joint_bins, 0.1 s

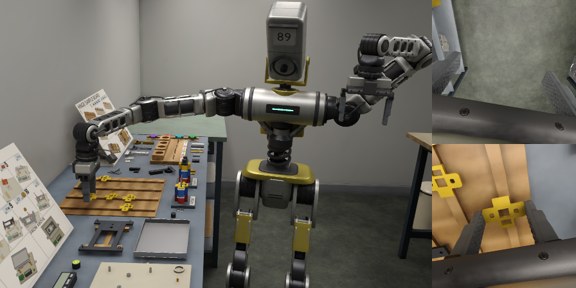R joints 71 70 -73 57 -95 86 -117, 438 -585 52, 0 0 -100, 97 23 0, 54. L joints -9 136 39 110 -39 92 -139, 326 238 351, 0 0 -100, 0 100 0, 110. Torso joints 427. Base. Camera 1494 40 595, -94 -19 -29, -21 98 4

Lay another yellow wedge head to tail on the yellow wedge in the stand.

129 137 130 152 129 134 144 102 128 128 128 128 128 128 128 255 128 128 128 128
